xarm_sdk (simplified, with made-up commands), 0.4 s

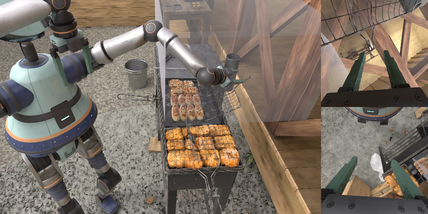R 283 30 1325, 0 0 -100, 0 100 0, 80. L 555 631 1139, 20 91 -36, -83 35 42, 42. Camera 897 -269 1744, -50 56 -66, 75 66 0
right.set_servo_cartesian([283.4, 30.4, 1325.2, 179.9, 0.1, -180.0])
right.set_gripper_position(850)
left.set_servo_cartesian([555.2, 630.7, 1139.3, 130.7, 56.1, -156.9])
left.set_gripper_position(446)

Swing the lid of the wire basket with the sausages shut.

right.set_servo_cartesian([282.9, 30.2, 1325.3, 179.9, 0.0, -180.0])
left.set_servo_cartesian([562.4, 635.0, 1136.8, 129.2, 57.5, -157.7])
left.set_gripper_position(414)
